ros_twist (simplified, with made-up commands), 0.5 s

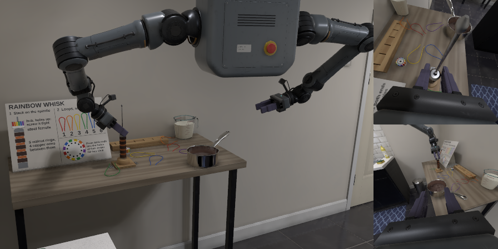R 288 -250 246, 7 96 -29, 100 -5 7, 43. L 366 371 156, 11 -72 -68, -99 -15 0, 30. Base. Camera -1195 585 617, 92 -30 -26, -30 -95 2

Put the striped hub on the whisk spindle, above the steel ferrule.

right_twist: {linear: {x: 0.000, y: 0.000, z: 0.000}, angular: {x: 0.00, y: 0.00, z: 0.00}}
right_gripper: {position: 0.043}
left_twist: {linear: {x: -0.004, y: 0.034, z: 0.006}, angular: {x: 0.00, y: 0.00, z: 0.00}}
left_gripper: {position: 0.043}
cmd_vel: {linear: {x: 0.000, y: 0.000}, angular: {z: 0.000}}
